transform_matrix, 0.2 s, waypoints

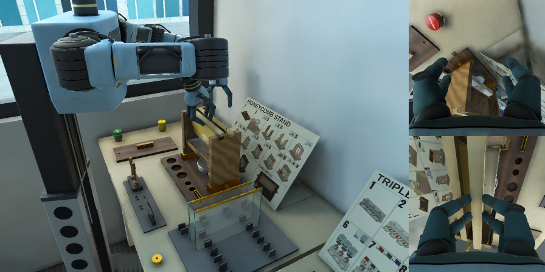R 383 100 265, 28 9 -95, -91 -30 -30, 14, tips 19 -15 129, 19 15 130, -19 15 130, -19 -15 130. L 486 353 220, -8 -25 -97, 95 -31 0, 100, tips 19 58 131, 19 -58 131, -19 -58 131, -19 58 132. Base. Camera 242 -854 717, 13 87 -48, 99 -15 0
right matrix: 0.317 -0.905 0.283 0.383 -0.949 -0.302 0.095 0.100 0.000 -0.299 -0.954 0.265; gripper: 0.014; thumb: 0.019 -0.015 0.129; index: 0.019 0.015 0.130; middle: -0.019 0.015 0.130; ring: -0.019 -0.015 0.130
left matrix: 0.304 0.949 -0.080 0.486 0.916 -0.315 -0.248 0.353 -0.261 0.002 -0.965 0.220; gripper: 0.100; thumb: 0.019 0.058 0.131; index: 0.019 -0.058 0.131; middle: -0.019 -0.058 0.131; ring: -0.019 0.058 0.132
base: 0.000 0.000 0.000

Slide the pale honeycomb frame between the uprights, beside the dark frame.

right matrix: 0.317 -0.905 0.284 0.380 -0.949 -0.302 0.095 0.098 0.000 -0.300 -0.954 0.265; gripper: 0.000; thumb: 0.019 0.003 0.121; index: 0.019 -0.016 0.112; middle: -0.019 -0.016 0.112; ring: -0.019 0.016 0.111
left matrix: 0.305 0.949 -0.080 0.485 0.916 -0.315 -0.248 0.353 -0.260 0.002 -0.966 0.220; thumb: 0.019 0.059 0.131; middle: -0.019 -0.059 0.131
